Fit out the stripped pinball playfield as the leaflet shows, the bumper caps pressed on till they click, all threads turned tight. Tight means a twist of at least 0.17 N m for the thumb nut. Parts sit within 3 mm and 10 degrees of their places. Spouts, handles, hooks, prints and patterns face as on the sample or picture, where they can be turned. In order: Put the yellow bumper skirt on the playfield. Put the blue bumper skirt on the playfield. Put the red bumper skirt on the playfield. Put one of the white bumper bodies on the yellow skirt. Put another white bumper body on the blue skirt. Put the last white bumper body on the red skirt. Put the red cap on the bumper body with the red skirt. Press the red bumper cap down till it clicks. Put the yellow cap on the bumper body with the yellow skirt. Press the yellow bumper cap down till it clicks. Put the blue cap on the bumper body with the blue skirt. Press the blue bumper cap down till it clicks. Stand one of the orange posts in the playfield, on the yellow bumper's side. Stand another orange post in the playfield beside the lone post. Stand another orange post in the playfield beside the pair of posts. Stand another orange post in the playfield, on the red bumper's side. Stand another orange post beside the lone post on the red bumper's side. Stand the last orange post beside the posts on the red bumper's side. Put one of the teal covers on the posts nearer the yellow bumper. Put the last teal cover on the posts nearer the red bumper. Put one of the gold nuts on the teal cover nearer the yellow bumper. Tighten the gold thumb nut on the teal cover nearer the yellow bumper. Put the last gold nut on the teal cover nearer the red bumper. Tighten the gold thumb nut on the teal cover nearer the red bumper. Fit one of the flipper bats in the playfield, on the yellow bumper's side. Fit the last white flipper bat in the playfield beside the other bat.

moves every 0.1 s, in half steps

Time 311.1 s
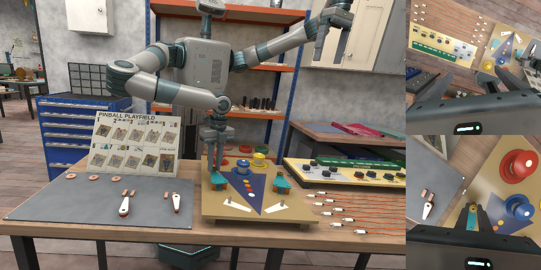C518 R518593432500600500593500537023e435509423 L621482460500600500413500451128e641436540

R499498501500652500500e499524507
R499498501500654500500
R499498501500656500500
R499498501500656500500
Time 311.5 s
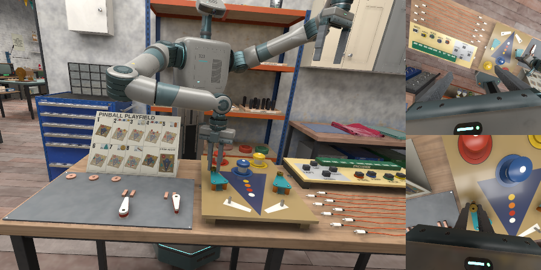C518 R518593432500600500590500457023e434513424 L621482460500600500413500451128e641436540

R499498501500656500500
R499498501500656500500
R499498501500656500500
R499498501500656500500
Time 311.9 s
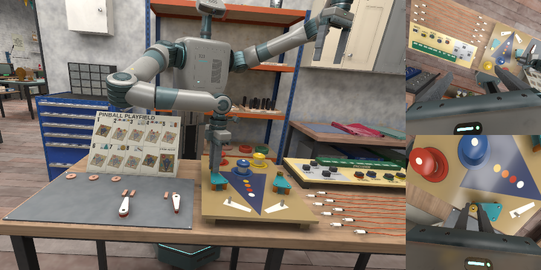C518 R518593432500600500529500404023e434519426 L621482460500600500413500451128e641436540

R499498501500656500500
R499498501500656500500
R499498501500656500500
R497498503500656500500
